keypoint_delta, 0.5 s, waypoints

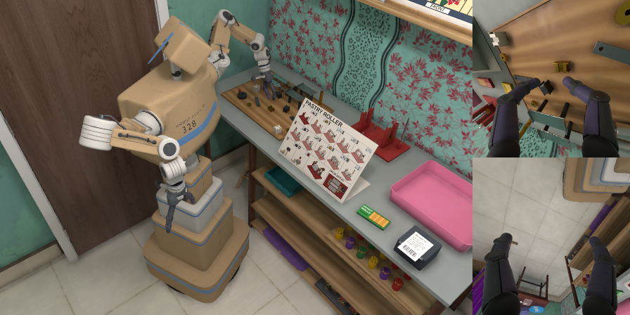R -213 1116 872, 0 100 0, 50 0 87, 126, tips 0 -74 146, 0 74 147. L 170 1252 1770, 23 90 -36, -38 42 82, 37, tips 0 27 146, 0 -26 146. Base. Camera 1345, -1 69 72, 100 2 0

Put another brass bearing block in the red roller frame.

R500500500500500500500500500 L535487469515500564403542555t500500500i500500500 B500500500
